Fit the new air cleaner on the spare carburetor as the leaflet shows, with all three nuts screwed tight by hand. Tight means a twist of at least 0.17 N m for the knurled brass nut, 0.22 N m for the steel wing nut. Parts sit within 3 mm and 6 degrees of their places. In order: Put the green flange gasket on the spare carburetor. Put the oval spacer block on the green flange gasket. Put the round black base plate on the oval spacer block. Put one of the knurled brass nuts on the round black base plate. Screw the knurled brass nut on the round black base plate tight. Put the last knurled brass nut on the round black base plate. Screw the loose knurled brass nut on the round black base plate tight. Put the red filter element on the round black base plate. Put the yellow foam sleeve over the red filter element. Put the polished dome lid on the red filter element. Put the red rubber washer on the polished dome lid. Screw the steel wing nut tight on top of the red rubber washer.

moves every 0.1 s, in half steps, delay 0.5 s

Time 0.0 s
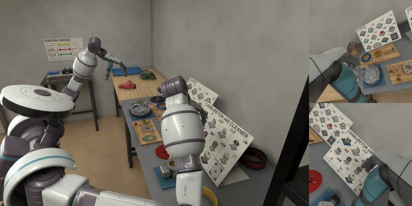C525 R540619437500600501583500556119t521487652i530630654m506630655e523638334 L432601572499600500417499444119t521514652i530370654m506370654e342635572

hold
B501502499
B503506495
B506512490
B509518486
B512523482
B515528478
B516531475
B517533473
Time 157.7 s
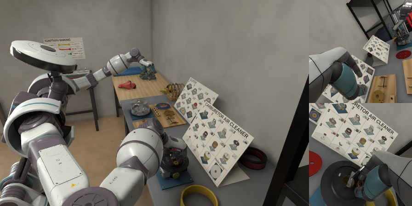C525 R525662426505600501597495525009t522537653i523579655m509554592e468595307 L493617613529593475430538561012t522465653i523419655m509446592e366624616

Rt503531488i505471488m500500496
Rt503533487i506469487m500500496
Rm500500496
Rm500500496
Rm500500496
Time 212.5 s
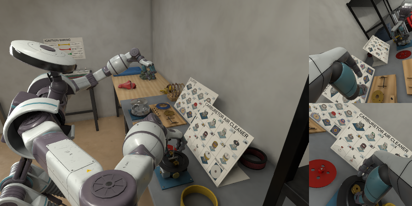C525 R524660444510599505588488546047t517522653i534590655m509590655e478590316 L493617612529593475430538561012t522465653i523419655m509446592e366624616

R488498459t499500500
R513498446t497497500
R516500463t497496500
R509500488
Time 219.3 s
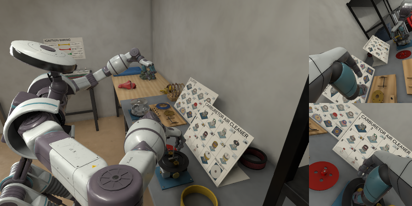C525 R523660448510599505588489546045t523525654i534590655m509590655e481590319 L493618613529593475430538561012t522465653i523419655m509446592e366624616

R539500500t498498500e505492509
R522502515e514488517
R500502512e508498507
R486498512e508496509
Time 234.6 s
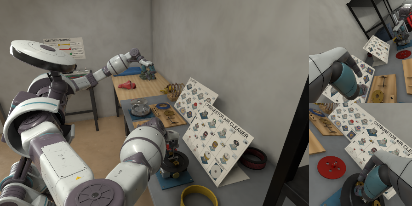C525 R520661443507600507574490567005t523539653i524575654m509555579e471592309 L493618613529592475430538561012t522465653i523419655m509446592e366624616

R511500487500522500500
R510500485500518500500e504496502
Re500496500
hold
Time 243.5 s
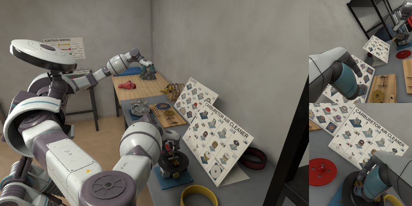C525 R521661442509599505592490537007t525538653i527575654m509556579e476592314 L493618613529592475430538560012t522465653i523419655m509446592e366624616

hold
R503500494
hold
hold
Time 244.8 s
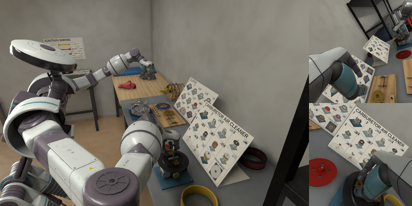C525 R521661442509599504593490537010t523536653i527577655m509556579e478591316 L493618613529592475430538561012t522465653i523419655m509446592e366624616

Rt499497500i497505500m500498509
R500498500t499500500i497501500m500499509
R500486500
R500470500m499501504
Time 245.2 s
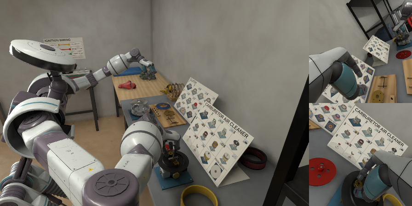C525 R521661441509600503593490536014t523534654i527580655m509556580e478591316 L493618613529593475430538561012t522465653i523419655m509446592e366624616

R500452500
R500438500
R501420502m500500501e493466500
R501410502e492462498
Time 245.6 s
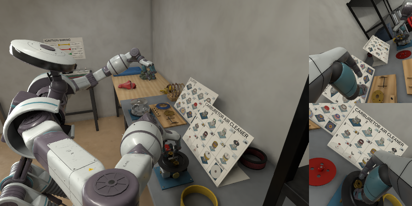C525 R521660441509600503593490536018t522531653i523585655m509554591e478590315 L493618613529593475430538561012t522465653i523419655m509446592e366624616

R500416500e493472500
R500432500e495476499
R502464499
R503486501
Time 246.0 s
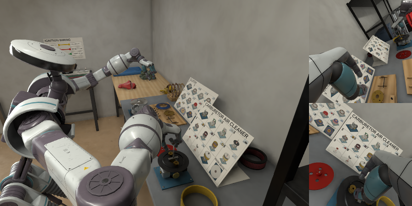C525 R521647441509599504593490536017t522532653i523584655m508554592e476586315 L493617613529592475430538561012t522465653i523419655m509446592e366624616

hold
hold
B501500500
B509500500
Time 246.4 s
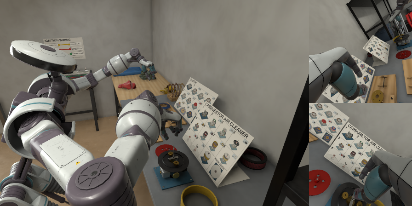C525 R521632441510599504593490536017t522532653i523584655m508554593e475581314 L493617613529592475430538561012t522465653i523419655m509446592e366624616

B524500500
B540500500
B549500500
B550500500
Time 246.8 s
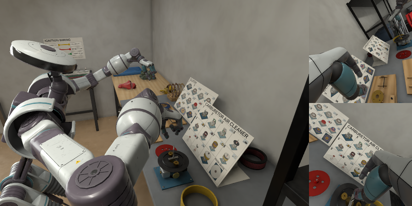C525 R521632442509600504593490536017t522532653i523584655m508554593e475581315 L493617613529593475430538561012t522465653i523419655m509446592e366624616

B542500500
B528500500
hold
hold
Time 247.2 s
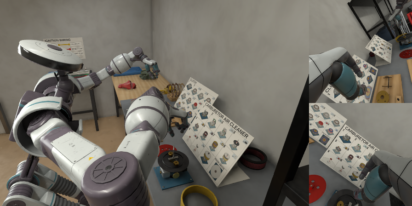C525 R534632446510599504593490536017t522532653i523584655m508554593e489581320 L507617618529592475430538561012t522465653i523419655m509446592e380624621

hold
hold
hold
hold
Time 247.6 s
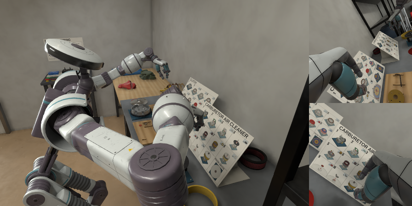C525 R549633452509600503593491536017t522532653i523584655m508554593e501580324 L521618623528593475430538561012t522465653i523419655m509446592e393624626

hold
hold
hold
hold
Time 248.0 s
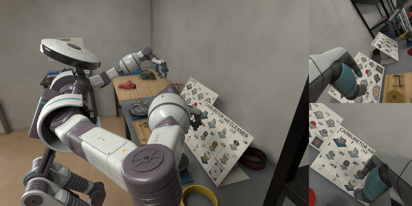C525 R546632451509599504593490536017t522532653i523584655m508554593e500581324 L518617622529593475430538561012t522465653i523419655m509446592e391624625

Ri500501500
Rt499494501i500508502m500500506
Rt499480503i501519503m499508530
Rt500467501i505531501m498537553
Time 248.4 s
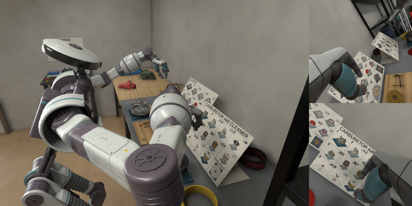C525 R546632451509599504593490536017t522532653i523584655m508554593e500581324 L518617622529592475430538561012t522465653i523419655m509446592e392624625

Rt501466498i508531498m501565552
Rt501473496i504524496m502560530
Ri506514498m501536508
Ri504507498m501519500
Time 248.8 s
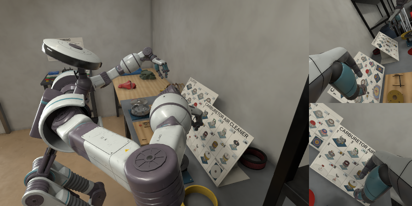C525 R547632451509600504593490536029t521525655i523593657m507554603e501581324 L519618622529593475430538561012t522465653i523419655m509446592e392624625

hold
hold
hold
hold
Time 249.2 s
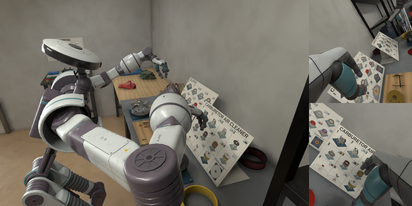C525 R547632451509600504593490536115t522488652i530628654m509620655e500581324 L519618622529593475430538561012t522465653i523419655m509446592e392624625

hold
hold
R508494498508500491500t500503501i500501499m500496500
R516488495514500480500t500509503m500497501
R519486493516500477500t500505501i501503499m500499500
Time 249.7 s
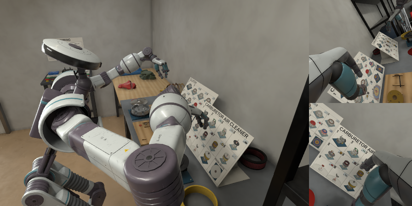C525 R547632451509600504593490536119t522486652i533625655m509630654e500581324 L519617622529593475430538561012t522465653i523419655m509446592e392624625

R520486495518498476500t500505501i501502499m500497500
R520488495518498476500t499503499i501499498m500494499
R521488497518498476500t499505500i500495499m500491500
R522488499518500476500m500490500
R522488499517502478500t500505500i500494499m500494500
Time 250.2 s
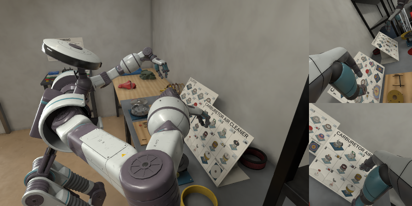C525 R550630451521597512591477535111t522493654i533621656m509627655e497584320 L519617622529592475430538561012t522465653i523419655m509446592e392624625

R525486499517512490500t500507500i500492499m500495500
R528484500518528503500t500509499i500497499m500494500e525484523
R530484504523546512500t500510500i500497500
R531484505526558517500t500508500i500495500m500494500
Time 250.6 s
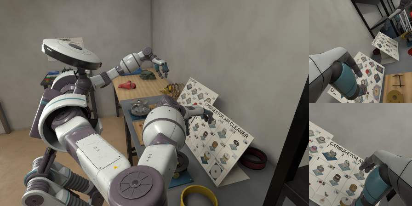C525 R556627450537590524584456531100t521497654i533617655m509618654e491590314 L519617622529592475430538561012t522465653i523419655m509446592e392624625

R531484505530564520500t500504500m500495500
R533484504531566521500t500504500i500494500m500494500
R532484503531566521500t500506500i500495500m500492500e564468578
R533482504528566521500t500505500i500493500m500490500e561468580
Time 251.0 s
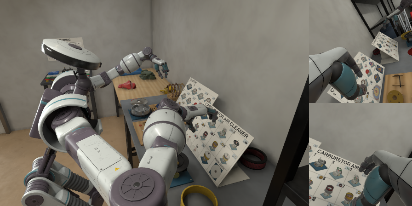C525 R561623450543586529588453507083t521507653i533611654m509611654e496589318 L519617622529593475430538561012t522465653i523419655m509446592e392624625

R534480506528566521500t500506500i500492500m500489500e554470577
R534482506529564522500t500508500i500490500m500495500
R535482505529564522500t500510500i500490500m500495500e539476567
R535484505529566522500t500509500i500495500m500495500e527444567
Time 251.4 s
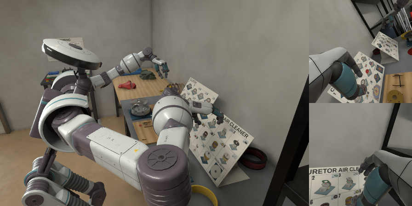C525 R568620451543585530586473456070t521514653i533603655m509604654e509583333 L519618622529593475430538561012t522465653i523419655m509446592e392624625

R537482504528566521500t500503500i500496500e514416564
R537478504528566521500i500499500m500499500e507420556
R537480504531564521500t501508498i500494499m500496499e507442552
R539482503531564521500t500501500i500499500m500499500e511468547
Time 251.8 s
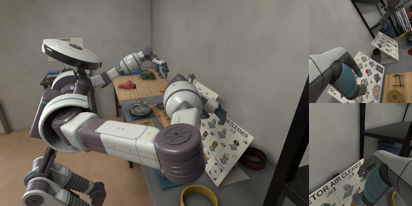C525 R576616452543585530557500418050t521522653i533592655m509594654e519578347 L519618622529593475430538561012t522465653i523419655m509446592e392624625

R540484502531564521500t500503500i500499500m500498500e509472543
R543484503531562521500t500497501i500502501e511484540
R543482503531562521500e514496536
R543484503533562520500i500501500
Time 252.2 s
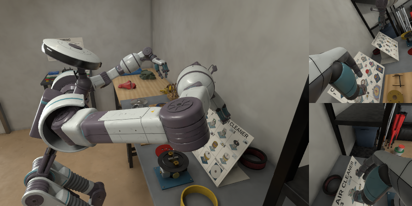C525 R584612453543585529510527404041t521527653i533588654m509590654e521563359 L519617622529593475430538561012t522465653i523419655m509446592e392624625

R544486504532562519500t500499500
R545488502532564519500
R547490501533562520500
R548488500533562520500
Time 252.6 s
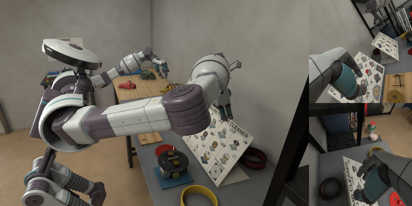C525 R593609454543586528460546421039t522528653i534588655m509588654e523560368 L519617622529593475430538561012t522465653i523419655m509446592e392624625

R550490499532562519500
R550492499532562519500e509518511
R549496497533562518500e508520502
R551496496533564518500e503520494
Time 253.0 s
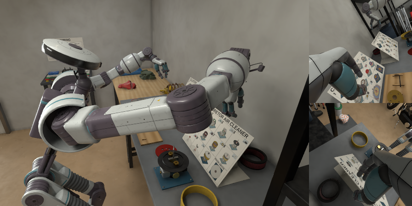C525 R602606455543586528423551462040t522528653i534588655m509588654e527564373 L519618622529593475430538561012t522465653i523419655m509446592e392624625

R553498492533564518500e507526492
R552500490533562518500e503538482
R553508488533562518500e500542472
R554510485533564518500e495532464
